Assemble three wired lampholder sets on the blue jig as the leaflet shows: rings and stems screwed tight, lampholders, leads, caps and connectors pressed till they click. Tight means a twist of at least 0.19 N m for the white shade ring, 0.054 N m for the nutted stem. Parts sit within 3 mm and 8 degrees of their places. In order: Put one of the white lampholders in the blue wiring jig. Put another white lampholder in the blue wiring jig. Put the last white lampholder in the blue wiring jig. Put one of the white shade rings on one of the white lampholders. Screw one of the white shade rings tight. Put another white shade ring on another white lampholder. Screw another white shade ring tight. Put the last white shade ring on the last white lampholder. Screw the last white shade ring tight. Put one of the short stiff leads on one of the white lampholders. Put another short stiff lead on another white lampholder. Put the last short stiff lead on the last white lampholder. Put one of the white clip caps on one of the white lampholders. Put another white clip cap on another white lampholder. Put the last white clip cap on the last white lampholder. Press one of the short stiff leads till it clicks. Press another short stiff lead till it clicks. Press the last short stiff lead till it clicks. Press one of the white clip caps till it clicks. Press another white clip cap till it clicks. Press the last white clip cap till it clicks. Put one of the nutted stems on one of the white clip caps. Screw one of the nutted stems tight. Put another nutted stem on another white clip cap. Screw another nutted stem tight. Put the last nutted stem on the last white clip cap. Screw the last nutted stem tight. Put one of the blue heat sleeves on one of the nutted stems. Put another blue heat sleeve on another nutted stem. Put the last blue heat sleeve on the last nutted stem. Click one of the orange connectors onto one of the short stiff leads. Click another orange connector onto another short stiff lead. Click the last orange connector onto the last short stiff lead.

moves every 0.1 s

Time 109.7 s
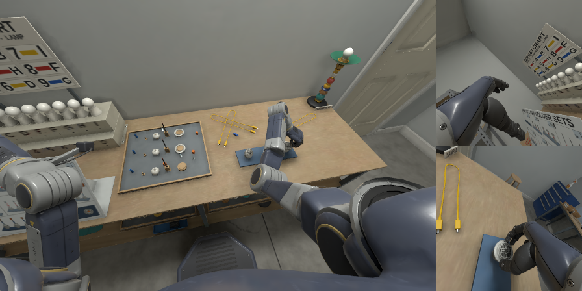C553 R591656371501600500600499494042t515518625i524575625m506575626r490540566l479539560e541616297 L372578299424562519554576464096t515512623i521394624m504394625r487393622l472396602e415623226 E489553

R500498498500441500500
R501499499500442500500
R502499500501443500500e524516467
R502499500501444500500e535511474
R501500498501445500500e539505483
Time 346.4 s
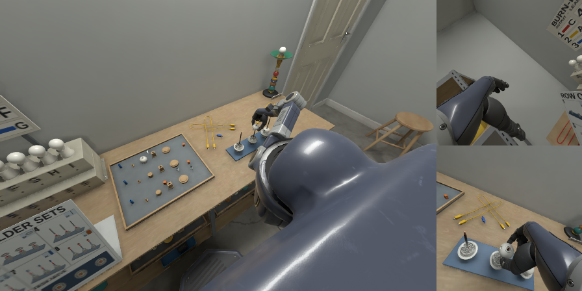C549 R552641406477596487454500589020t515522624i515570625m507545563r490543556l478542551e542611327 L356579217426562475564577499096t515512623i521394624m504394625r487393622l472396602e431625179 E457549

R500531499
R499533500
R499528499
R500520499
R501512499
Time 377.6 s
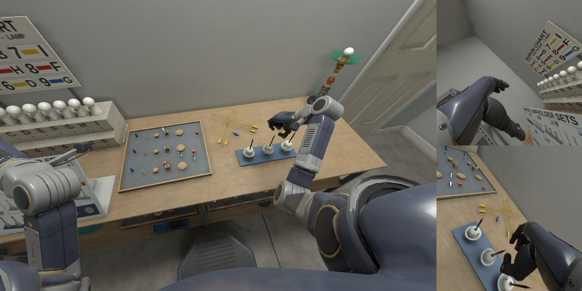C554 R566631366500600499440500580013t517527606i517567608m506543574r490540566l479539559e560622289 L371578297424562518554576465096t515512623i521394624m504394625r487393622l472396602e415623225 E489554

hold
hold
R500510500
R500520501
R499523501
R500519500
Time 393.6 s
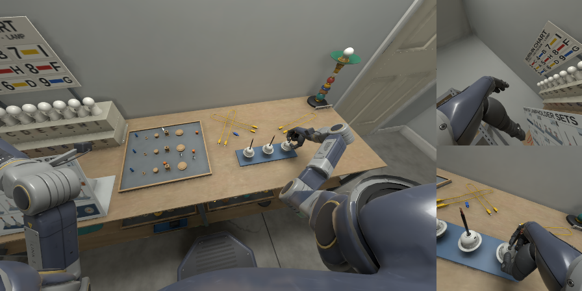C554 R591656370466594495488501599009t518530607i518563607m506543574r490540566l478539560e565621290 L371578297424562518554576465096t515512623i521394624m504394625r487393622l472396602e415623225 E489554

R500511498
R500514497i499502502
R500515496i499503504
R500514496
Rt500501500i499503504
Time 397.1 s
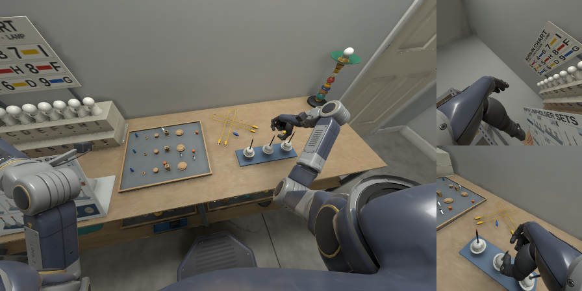C554 R566634365468594487463501593014t517526606i517568607m506543574r490540566l478539560e560622290 L371578297424562518554576465096t515512623i521394624m504394625r487393622l472396602e415623225 E489554

R501535501t500508497i501492497m500500498r500501498l501500498
R500537500t500502500i500498500m500501500r500501500l501500500
R500535499t501507498i501493498m500500498r500500499l500500499
R500531499t500499502i499501502m500500501r500500501l500500501
R500523499t500501500i500497500m499500500l500500499
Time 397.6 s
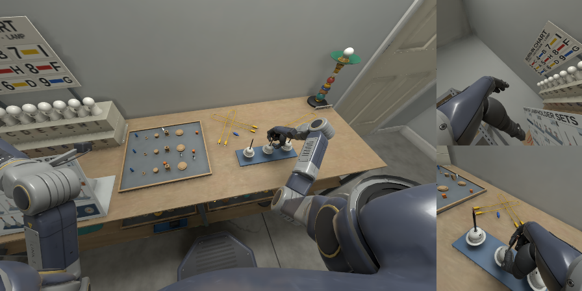C554 R566653365469594487463500593004t518533605i518561606m506543573r490540565l479539559e558625284 L371578297424562518554576465096t515512623i521394624m504394625r487393622l472396602e415623225 E489554

R500515499t500497501i500503501m500500502r500500501l500500501
R500510499
R500509498t500498501
R500511498i499502502
R500513498
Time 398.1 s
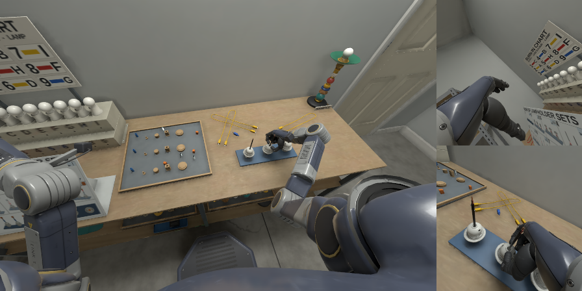C553 R566658366469594489463499593008t518531605i518564606m506543575r490540566l478539560e558625284 L371578297424562519554577465096t515512623i521394624m504394625r487393622l472396602e415623226 E489554

R500513498i499502502
Rt500502501i500499501m500500499r500500499l501500499
Rt500503501i500498501m500500497r500500497l501500497
hold
Rm500500497r500500497
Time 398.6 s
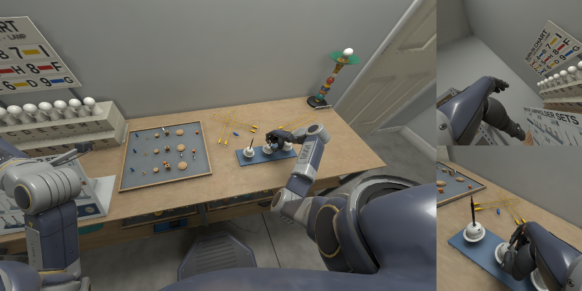C553 R566658367469594489463498593008t519531604i518565606m506543572r490540563l479539557e558625284 L371578298424562519554576465096t515512623i521394624m504394625r487393622l472396602e415623226 E489554

Rm500500497r500501498l500501498
Rt499502501m500500498
R499507497t500501500i500499500m500500501r500500501l500500501
R499502497t500499500i500501500l500499501
R499497497t500497500i500502500
R499490498
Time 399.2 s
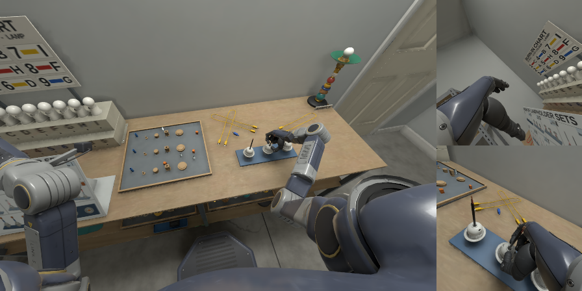C554 R566657365469594488463500593010t519529604i518566605m506543571r490540563l479539557e558625283 L371578297424562518554576465096t515512623i521394624m504394625r487393622l472396602e415623225 E489554

R500478498t500497501m500500501
R500468498t499498501i499501501m500500502r500500502l500500502
R497460498t499498502i499501502
R492457498m500500502r500500502
R477465495t499499501l501500501
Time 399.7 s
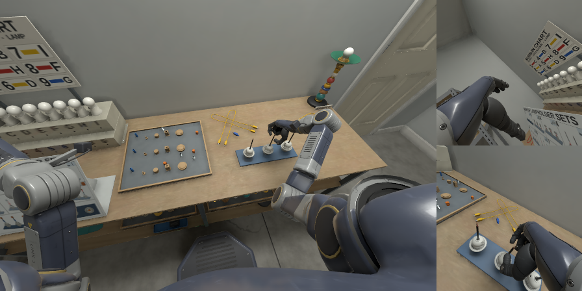C554 R563638365469594488464500593014t518526606i517568607m506543574r490540565l478539559e559624287 L371578297424562518554577465096t515512623i521394624m504394625r487393622l472396602e415623225 E489554

R462477493
R456486491r500500501
R458490491
R466493492
R476495494
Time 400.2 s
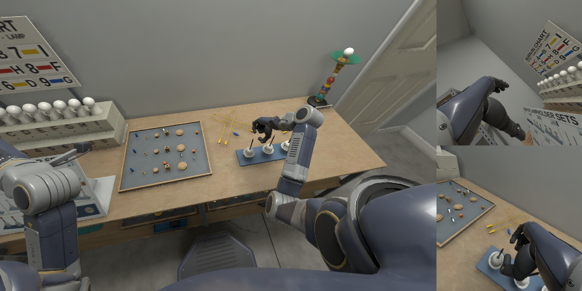C554 R542632360469594488463500593014t517526606i517568608m506543574r490540566l479539559e553626282 L371578297424562518554576465096t515512623i521394624m504394625r487393622l472396602e415623225 E489554

R488497497
hold
hold
hold
R500513499500500501500t500502500i500499500
R500527499t501507498i501493498m500500498r500500498l500500499
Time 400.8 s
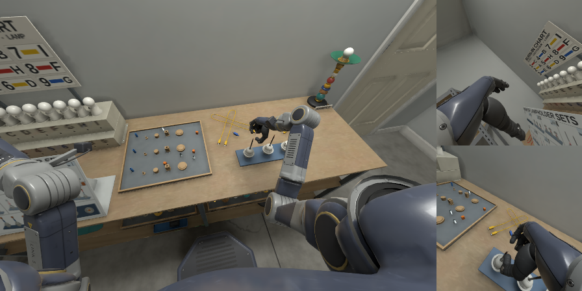C554 R540634360469594488463500593014t517526606i517568608m506543574r490540566l479539559e552627280 L371578297424562518554576465096t515512623i521394624m504394625r487393622l472396602e415623225 E489554

R500535499500500501500t500502500i500498500m500501500r499500500l500500501
R501538499t500507497i501493497m500500498r500500498l500500499
R501536499t500499501i500501501m500500501r500500501l500500501
R501531499t500501500i500496500m499500500r500500499l500500499
R500523499t500497502i499502502m500500502r500500501l500500501
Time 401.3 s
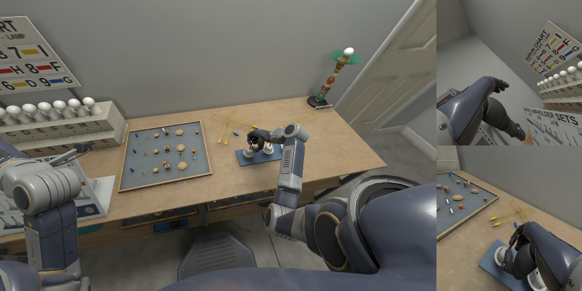C554 R540653360468594487463500593007t518531605i518563607m506543573r490540565l479539559e551629272 L371578297424562518554576465096t515512623i521394624m504394625r487393622l472396602e415623225 E489554

R500516499500500500500
R500511499
R501509499
R501511498i500501501
R501514498
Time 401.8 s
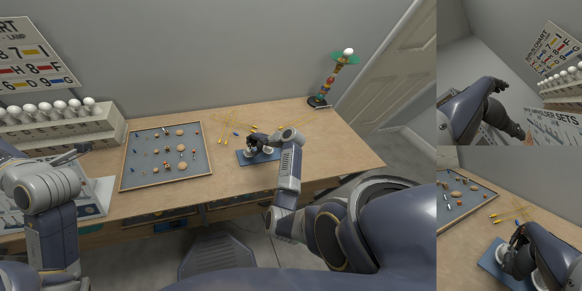C553 R540657361467594488463499593009t518530605i518564606m506543575r490540566l479539560e551629272 L371578298424562519554577465096t515512623i521394624m504394625r487393622l472396602e415623226 E489554

hold
Rt499501501m500500499
Rt499503500i500497500m500500498r500500498l500500498
R500512497m500500497r500500497
Ri500497501m500500497l501500497
Rm500500497r500500497l501501498
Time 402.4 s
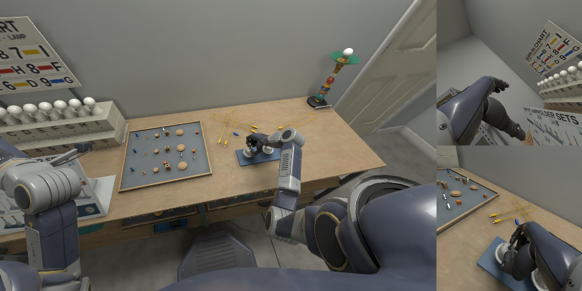C553 R540658361467594489463498593009t519530604i518565605m507543571r490540563l479539557e551630272 L371578298424562519554576465096t515512623i521394624m504394625r487393622l472396602e415623226 E489554

R500511498i500497501r500501499
R500507498t500501500i500499500m500500501r500500501l500500501
R500502498t500499500i500501500
R500496498t500498500
R500490498i500501500
R500479498t500497501i500501501m500500501l500500501
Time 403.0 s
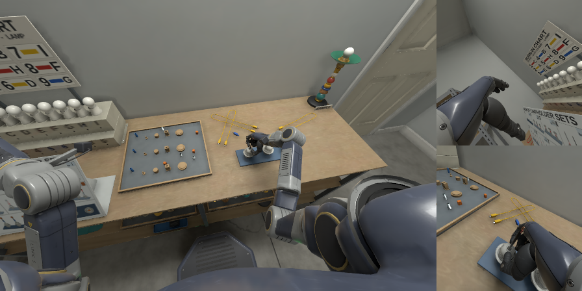C554 R540656360468594487463500593011t519529604i518566605m506543572r490540564l479539558e551629271 L371578297424562518554576465096t515512623i521394624m504394625r487393622l472396602e415623225 E489554

R501470498t499497501i499501501m500500502r500500501
R501462499t499498502i499501502r500500502l500500501
R500457500l500500501
R500457500t499499501i500501501m500500501
R500460499
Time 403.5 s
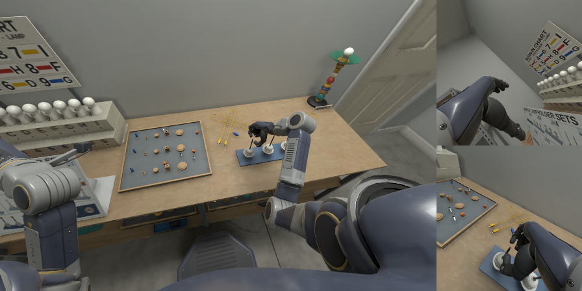C554 R540636360468594488463500593014t518526606i517567607m506543574r490540566l478539559e552627279 L371578297424562518554576465096t515512623i521394624m504394625r487393622l472396602e415623225 E489554

R501467499
R501476499
R500488499
R500496499
hold
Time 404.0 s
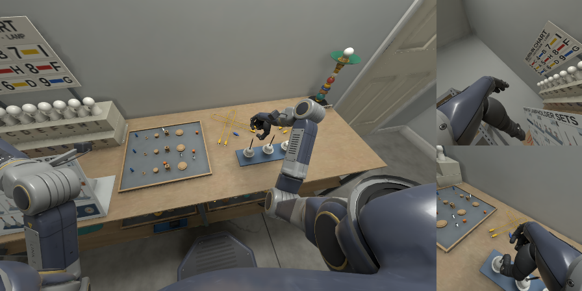C554 R540626360468594487463500593015t517525606i518568607m506543574r490540566l478539559e553625285 L371578297424562518554576465096t515512623i521394624m504394625r487393622l472396602e415623225 E489554

hold
hold
Rt500498504i499504506m499500504
Rt500488513i500516515m499505522
Rt500475517i502529516m498527543
Rt499468512i505530510m500552545
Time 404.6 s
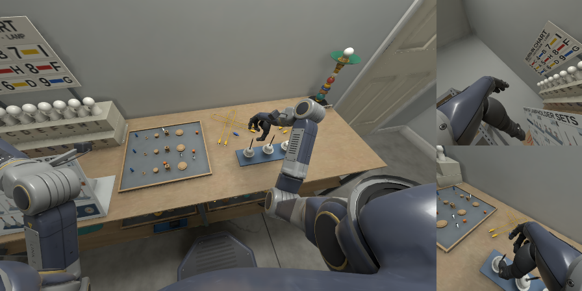C554 R540626360468594487463500593051t517508622i518591624m504556609r490540566l478539559e553625285 L371578297424562518554576465096t515512623i521394624m504394625r487393622l472396602e415623225 E489554

Rt499475504i506520502m499555527
Rt498487499i505508499m502534507
Rt499494499i503502499m502517500
Ri501503499
hold
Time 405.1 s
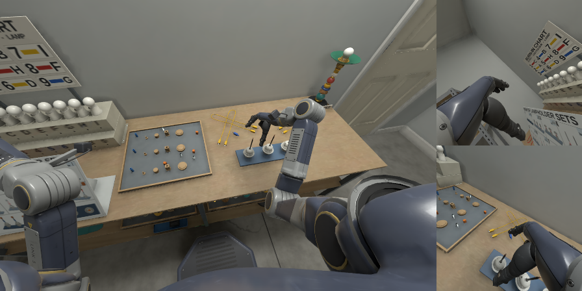C554 R540626360468594487463500593096t515487623i524602625m507605626r490540566l478539559e553625285 L371578297424562518554576465096t515512623i521394624m504394625r487393622l472396602e415623225 E489554

hold
R489505499501495499500t500504501i500497500m500496500
R476511499502490497500t499512502i500488501m500489500
R466516498503486496500t499513501i500490500m500489500
R462518497504484496500t500513501i500494499m500489500
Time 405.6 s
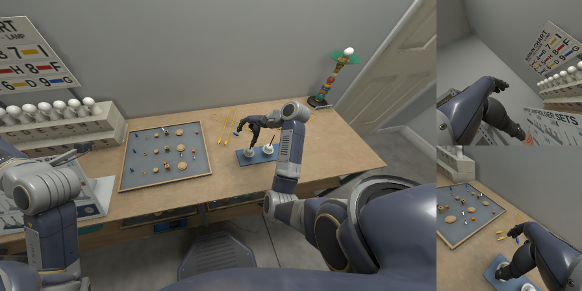C554 R529631359474596486448499586079t515499625i523592626m507595626r490540566l478539559e551625283 L371578297424562518554576465096t515512623i521394624m504394625r487393622l472396602e415623225 E489554

R460519497504483496500t500510500i500494499m500489500
R459519497504483496500t500511500i500490500m500488500
R459519497504483496500t500511500i500489500m500488500
R459519497505483497500t500510500i500490500m500488500
R459519497505484497500t500509500i500489500m500488500
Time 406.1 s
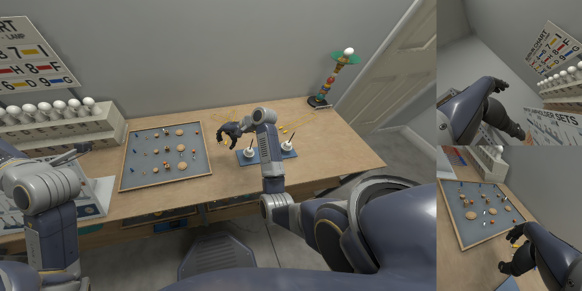C554 R507642358486598486424498565048t515515625i523579626m507577626r490540566l478539559e548626282 L371578297424562518554576465096t515512623i521394624m504394625r487393622l472396602e415623225 E489554

R460519497505484497500t500509500i500488500m500487500
R460519497505483497500t500510500i500488500m500494500
R460519497505483497500t500509500i500494500m500494500
R460519497505483497500t500505500i500496500
R460519496505483498500t500502499i500498499m500498499
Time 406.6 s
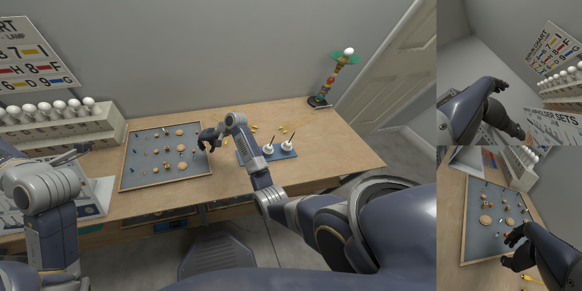C554 R485653357496600492407499536024t515527625i523566626m507566626r490540566l478539559e543624286 L371578297424562518554576465096t515512623i521394624m504394625r487393622l472396602e415623225 E489554

R462518496505484498500t500502500
R465517497505485498500t500501500
R472513497505488499500t500501500
R480509497504492500500
R490505499502496500500
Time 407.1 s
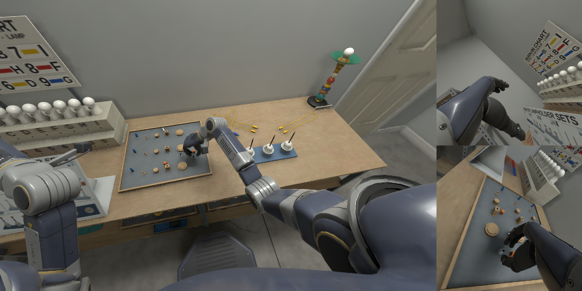C554 R470661356500600499401500515022t515528624i523565625m507566625r490540566l478539559e538620291 L371578297424562518554576465096t515512623i521394624m504394625r487393622l472396602e415623225 E489554

R497501499
hold
hold
hold
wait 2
R502506500
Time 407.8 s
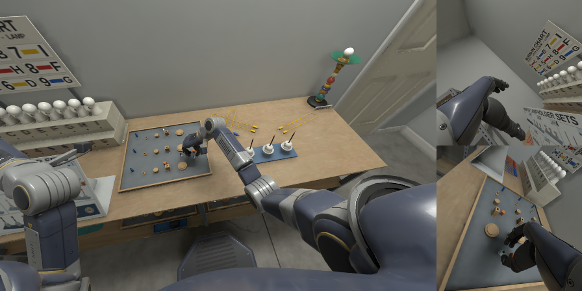C554 R469661356500600500401500515022t515528624i523565625m507566625r490540566l478539559e537620292 L371578297424562518554576465096t515512623i521394624m504394625r487393622l472396602e415623225 E489554

R502513500
R502515500
R501511499
R501506499
hold
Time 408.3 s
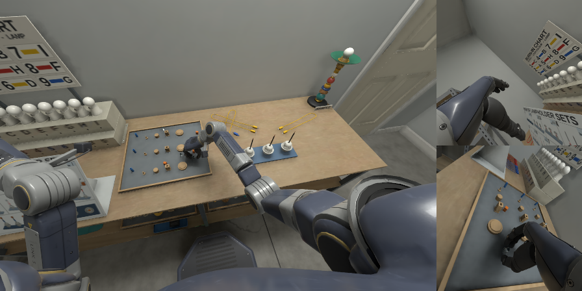C554 R470667356500600499401500515022t515528624i523565625m507566625r490540566l478539559e537620291 L371578297424562518554576465096t515512623i521394624m504394625r487393622l472396602e415623225 E489554

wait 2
Rt500505500i500497501m500496501
hold
Rt500505500i500496500m500495500
Rt500505500i500494500m500494500
Rt500504500i500494500m500494500
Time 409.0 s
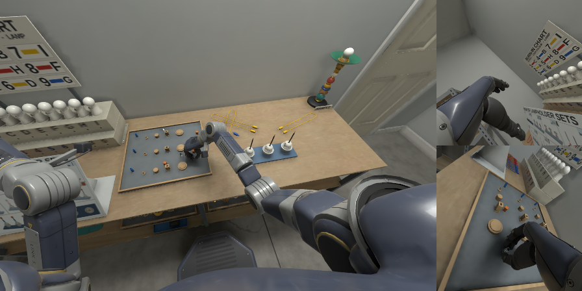C554 R470667356500600500401500515011t515534624i523560626m507560625r490540566l478539559e537620291 L371578297424562518554576465096t515512623i521394624m504394625r487393622l472396602e415623225 E489554

Rt500504500i500495500m500495500
Rt500505500i500494500m500494500
Ri500494500m500494500
Rt500503499i500498499m500498499
Rt500508497i499497498m499497497r500500498l501500499
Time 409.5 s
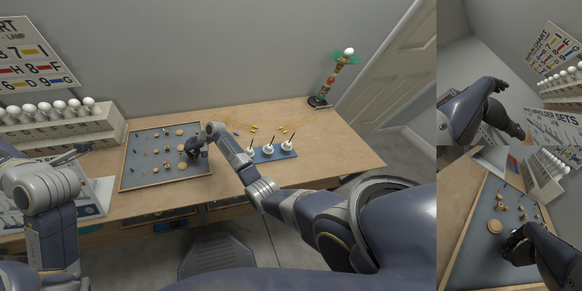C554 R470667356500600500401500515002t515537625i524553626m507554626r490540566l478539559e537620291 L371578297424562518554576465096t515512623i521394624m504394625r487393622l472396602e415623225 E489554

Rt501512495i499496497m499496496r500500497l501500497
hold
R501491499i499494498m500494498r500500497
R501477500t500510497r500500497l500500498
R509466501l500500498
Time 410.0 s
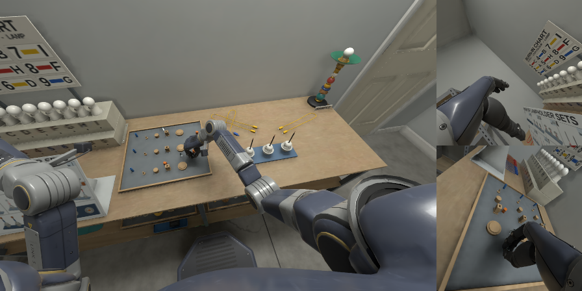C554 R470663356500600500401500515000t516540624i524554625m506554625r491540561l479539556e537620292 L371578297424562518554576465096t515512623i521394624m504394625r487393622l472396602e415623225 E489554

R523462502r500500497l501501498
R535466503500500501500l501501498
R544472504r500501497l500501498
R549477505
R550478506
